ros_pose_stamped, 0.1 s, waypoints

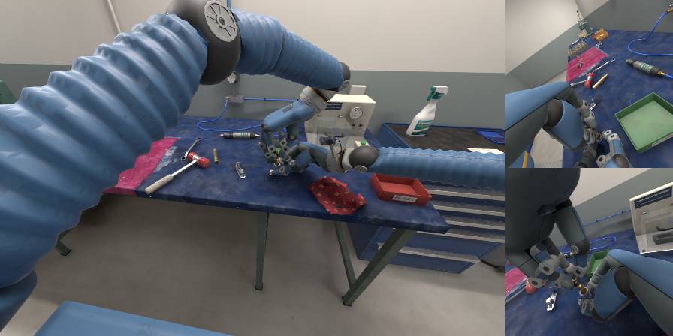R 732 -4 37, -7 78 -62, 100 9 0, 8, tips 27 51 197, 30 97 200, 11 72 101, -18 68 90. L 732 11 113, 0 1 -100, 8 -100 -1, 3, tips 26 -57 197, 41 -83 199, 11 -88 199, -18 -69 89. Camera 108 10 491, 79 13 -59, 16 -99 0
right_pose: {position: {x: 0.7319, y: -0.0040, z: 0.0366}, orientation: {x: -0.607, y: -0.663, z: -0.295, w: 0.324}}
right_gripper: {position: 0.0075}
right_thumb: {thumb_x: 0.0270, thumb_y: 0.0511, thumb_z: 0.1974}
right_index: {index_x: 0.0296, index_y: 0.0973, index_z: 0.1999}
right_middle: {middle_x: 0.0111, middle_y: 0.0717, middle_z: 0.1013}
right_ring: {ring_x: -0.0185, ring_y: 0.0684, ring_z: 0.0903}
left_pose: {position: {x: 0.7318, y: 0.0109, z: 0.1129}, orientation: {x: -0.999, y: -0.042, z: -0.001, w: 0.003}}
left_gripper: {position: 0.0027}
left_thumb: {thumb_x: 0.0257, thumb_y: -0.0568, thumb_z: 0.1974}
left_index: {index_x: 0.0414, index_y: -0.0829, index_z: 0.1990}
left_middle: {middle_x: 0.0108, middle_y: -0.0879, middle_z: 0.1993}
left_ring: {ring_x: -0.0184, ring_y: -0.0691, ring_z: 0.0894}

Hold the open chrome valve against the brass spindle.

right_pose: {position: {x: 0.7321, y: -0.0041, z: 0.0365}, orientation: {x: -0.606, y: -0.664, z: -0.295, w: 0.324}}
right_gripper: {position: 0.0000}
right_thumb: {thumb_x: 0.0295, thumb_y: 0.0692, thumb_z: 0.1923}
right_index: {index_x: 0.0323, index_y: 0.0785, index_z: 0.1940}
right_middle: {middle_x: 0.0111, middle_y: 0.0717, middle_z: 0.1011}
right_ring: {ring_x: -0.0184, ring_y: 0.0666, ring_z: 0.0916}
left_pose: {position: {x: 0.7326, y: 0.0086, z: 0.1114}, orientation: {x: -0.999, y: -0.034, z: 0.005, w: 0.012}}
left_gripper: {position: 0.0000}
left_thumb: {thumb_x: 0.0268, thumb_y: -0.0670, thumb_z: 0.1944}
left_index: {index_x: 0.0403, index_y: -0.0771, index_z: 0.1968}
left_middle: {middle_x: 0.0105, middle_y: -0.0819, middle_z: 0.1962}
left_ring: {ring_x: -0.0184, ring_y: -0.0688, ring_z: 0.0903}
